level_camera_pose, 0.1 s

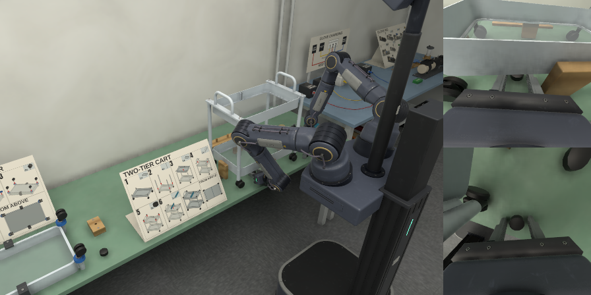R 454 1076 1577, 0 100 0, 38 0 93, 45. L 160 1070 1405, -46 37 81, 87 0 49, 40. Base. Camera 1791, 0 55 84, 100 1 0
R613769644500600500538500593045 L540768601454537581587500549040 B500500500

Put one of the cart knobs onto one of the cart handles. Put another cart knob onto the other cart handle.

L539768602454537581587500549040
